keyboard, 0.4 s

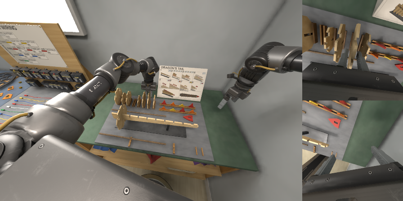R 446 444 386, 0 100 0, 91 0 42, 110. L -17 585 598, 0 100 0, 99 0 -15, 26. Base. Camera 729, 0 74 68, 100 0 0

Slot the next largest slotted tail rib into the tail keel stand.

L> x26
